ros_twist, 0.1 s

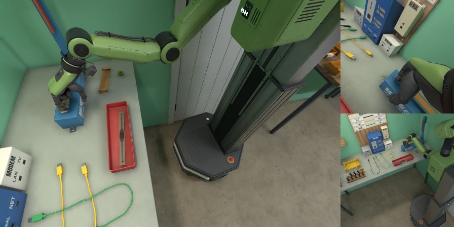R 690 -84 928, 0 1 -100, 98 18 0, 29, tips 15 14 124, 16 73 125, 7 44 74, -10 40 66. Base. Camera 506 366 1419, -22 -50 -84, -94 35 4

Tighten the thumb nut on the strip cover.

twist: {linear: {x: 0.051, y: 0.051, z: 0.001}, angular: {x: 0.04, y: -0.01, z: 0.00}}
gripper: {position: 0.033}
thumb: {thumb_x: 0.000, thumb_y: 0.000, thumb_z: 0.000}
index: {index_x: -0.004, index_y: 0.017, index_z: -0.003}
middle: {middle_x: 0.000, middle_y: 0.000, middle_z: 0.000}
ring: {ring_x: 0.000, ring_y: 0.000, ring_z: 0.000}
cmd_vel: {linear: {x: 0.000, y: 0.000}, angular: {z: 0.00}}
